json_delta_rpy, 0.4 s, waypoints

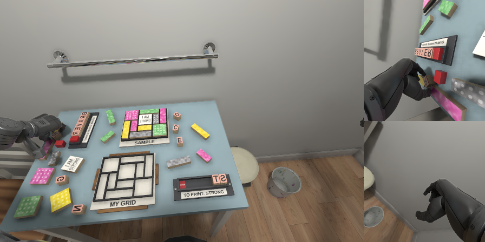R 611 -488 116, 36 -15 -92, 83 51 24, 34, tips 15 13 125, 15 80 125, 6 43 74, -10 40 66, -22 39 60. L 375 647 29, 13 47 -87, -96 28 0, 25, tips 13 -19 124, 15 -73 125, 7 -44 74, -10 -40 66, -21 -39 59. Base. Camera 101 21 589, 63 19 -75, 27 -96 -2

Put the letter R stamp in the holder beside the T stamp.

{"right": {"position": {"x": 0.4, "y": 0.8, "z": 0.1}, "rotation": {"roll": 0.0, "pitch": 0.1, "yaw": 0.0}, "index": {"index_x": -0.3, "index_y": -0.2, "index_z": 0.0}, "middle": {"middle_x": 0.0, "middle_y": 0.8, "middle_z": 0.1}, "ring": {"ring_x": -0.1, "ring_y": 0.1, "ring_z": 0.1}, "little": {"little_x": 0.4, "little_y": 0.3, "little_z": 0.3}}, "left": {"position": {"x": 1.7, "y": 1.0, "z": 1.2}, "rotation": {"roll": -0.2, "pitch": -0.1, "yaw": -0.1}, "grip": 0.23, "thumb": {"thumb_x": 4.1, "thumb_y": -3.4, "thumb_z": 0.0}, "index": {"index_x": -0.3, "index_y": 0.2, "index_z": 0.0}, "middle": {"middle_x": 0.0, "middle_y": 0.0, "middle_z": 0.1}, "ring": {"ring_x": -0.1, "ring_y": -0.2, "ring_z": -0.6}, "little": {"little_x": 0.7, "little_y": 0.0, "little_z": -0.7}}, "base": {"forward": 0.1, "left": 0.0, "turn_left": 0.0}}
